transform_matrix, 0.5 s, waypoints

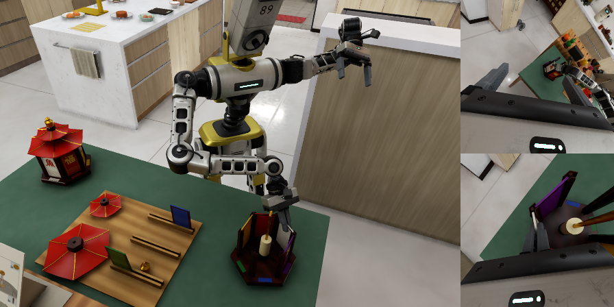R 555 -47 146, 57 6 -82, 11 -99 0, 3. L 304 311 496, 74 -32 -59, -15 -94 32, 110. Base. Camera 1049 -472 953, -71 31 -63, 37 93 3
right matrix: 0.815 0.113 0.568 0.555 0.094 -0.994 0.062 -0.047 0.572 0.003 -0.820 0.146; gripper: 0.003
left matrix: 0.651 -0.153 0.743 0.304 0.146 -0.936 -0.321 0.311 0.745 0.317 -0.587 0.496; gripper: 0.110
base: 0.000 0.000 0.000

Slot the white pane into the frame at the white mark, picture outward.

right matrix: 0.815 0.113 0.569 0.555 0.094 -0.994 0.062 -0.047 0.572 0.002 -0.820 0.146; gripper: 0.020
left matrix: 0.652 -0.153 0.743 0.304 0.146 -0.936 -0.320 0.311 0.744 0.317 -0.588 0.496
